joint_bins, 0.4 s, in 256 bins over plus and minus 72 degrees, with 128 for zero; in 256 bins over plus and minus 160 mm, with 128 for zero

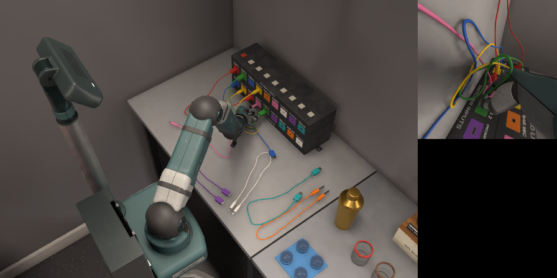R joints -33 58 96 -39 -70, 658 361 52, 84 -12 -52, 14 99 0, 0, tips 16 38 124, 17 54 125, 7 43 71. Torso joints 697. Base. Camera -115 -640 1497, 29 55 -78, 84 -54 -6

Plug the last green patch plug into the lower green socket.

129 129 125 129 128 0 128 128 128 128 127 128 128 128 125 128 128 128 128
